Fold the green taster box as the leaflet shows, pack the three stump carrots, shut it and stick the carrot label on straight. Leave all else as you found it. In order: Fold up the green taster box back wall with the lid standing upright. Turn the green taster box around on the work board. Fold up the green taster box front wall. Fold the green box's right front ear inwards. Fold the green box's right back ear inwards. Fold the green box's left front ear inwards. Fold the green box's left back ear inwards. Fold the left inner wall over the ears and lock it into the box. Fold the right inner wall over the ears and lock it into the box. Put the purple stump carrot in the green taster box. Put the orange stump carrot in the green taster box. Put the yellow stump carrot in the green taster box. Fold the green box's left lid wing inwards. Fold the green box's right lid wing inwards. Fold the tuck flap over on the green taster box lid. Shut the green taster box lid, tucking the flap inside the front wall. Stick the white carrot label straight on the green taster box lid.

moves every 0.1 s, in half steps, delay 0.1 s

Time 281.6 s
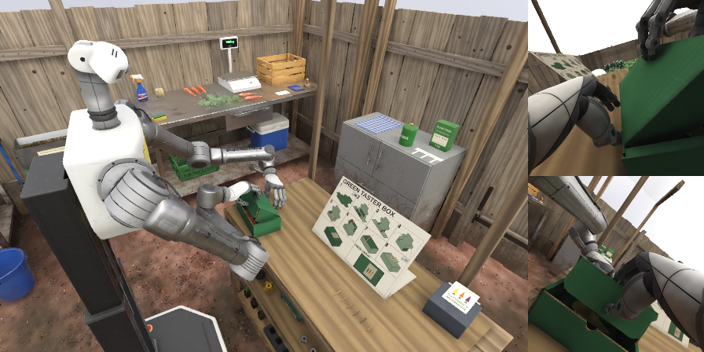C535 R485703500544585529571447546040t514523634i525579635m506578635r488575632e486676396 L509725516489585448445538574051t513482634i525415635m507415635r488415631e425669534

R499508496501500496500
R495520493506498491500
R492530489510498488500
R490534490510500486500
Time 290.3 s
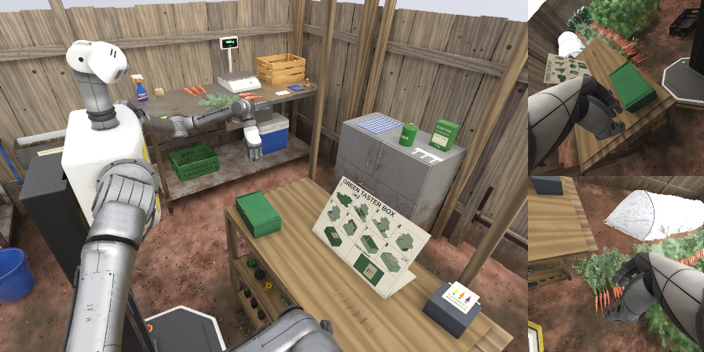C535 R528670295468594513588534467052t513517634i525585635m506585635r489585631e435629281 L484681550494599512458486590016t516465634i525433635m507433635r488433631e396650564

R496496503 L496500503
L496500503
hold
R496500501 L496500501
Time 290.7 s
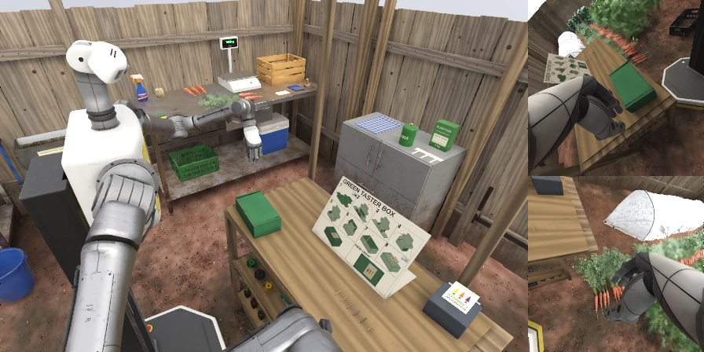C535 R528670296468594513588534467052t513517634i525585635m506585635r489585631e435629281 L484681551494599512458486590016t516465634i525433635m507433635r488433631e395650564

R496512501e504514499 L496512501e504516499
R496530501e504532499 L498530500e506534499
R498544500e504546501 L498546500e504546499
R498548502e502546502 L498550500e502546498
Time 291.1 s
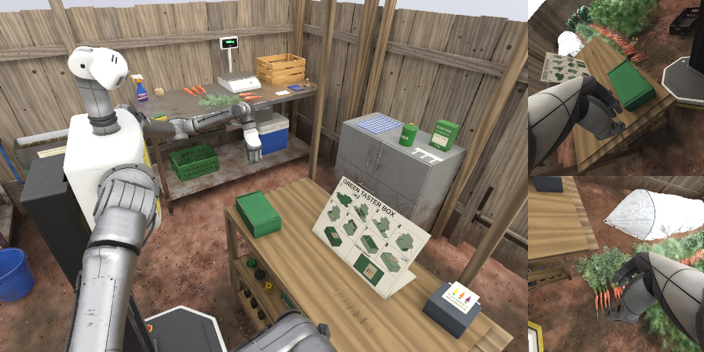C535 R528675295468594513588535467052t513517634i525585635m506585635r489585631e435632280 L484686551495599512458486590016t516466634i525433635m507433635r488433631e395653564

R498548502e502544502 L496550501e502544498
R496542501e502542500 L496542501e502542500
R496530501e504538499 L496530501e504538501
R496514501e504524499 L498514500e506524501
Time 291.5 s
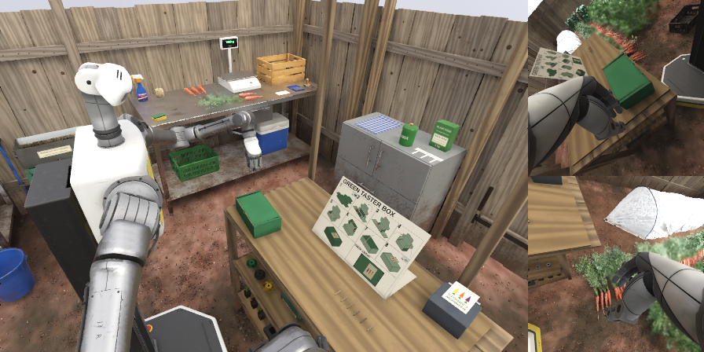C535 R528685296468594513588535467052t513517634i525585635m506585635r489585631e435642281 L484696551494599512458486590016t516466634i525433635m507433635r488433631e395663564

hold
hold
hold
hold
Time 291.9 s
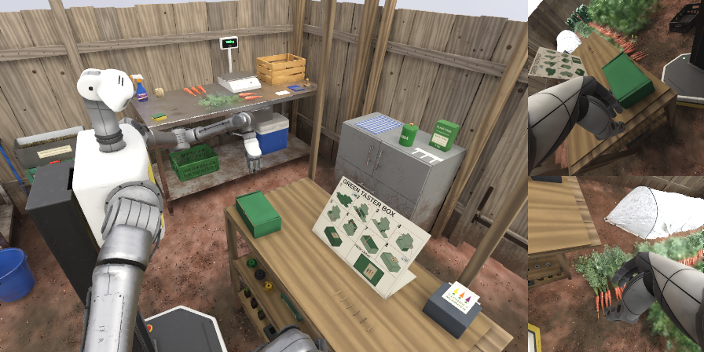C535 R528686296468594513588534467052t513517634i525585635m506585635r489585631e435645281 L484697551495599512458486590016t516466634i525433635m507433635r488433631e396666564

hold
B499496504
B498490511
R498498498 B497482520
B495474528
